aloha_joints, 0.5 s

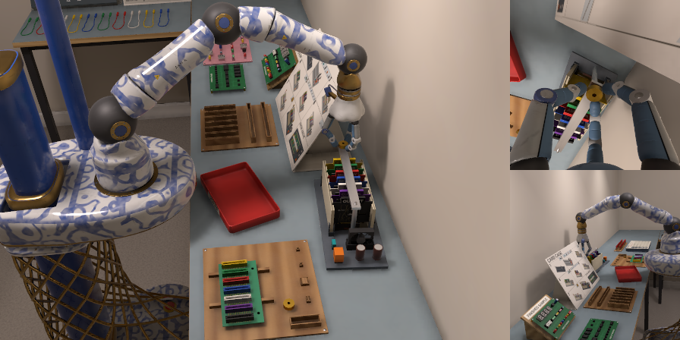R joints -25 54 -32 67 28 66 1, 639 90 144, 0 0 -100, 99 -13 0, 27, tips 0 -23 146, 18 11 147, -18 11 146. Torso joints 575. Base. Camera 320 -1063 1003, 5 78 -63, 100 -9 -3
[-0.443, 0.948, -0.551, 1.174, 0.485, 1.148, 0.018, 0.19, 0.000, -0.023, 0.146, 0.018, 0.011, 0.147, -0.018, 0.011, 0.146, 0.575, 0.000, 0.000, 0.000]

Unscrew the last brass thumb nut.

[-0.394, 0.924, -0.450, 1.177, 0.393, 1.127, -0.367, 0.15, 0.000, -0.019, 0.146, 0.017, 0.010, 0.147, -0.017, 0.009, 0.147, 0.575, 0.000, 0.000, 0.000]
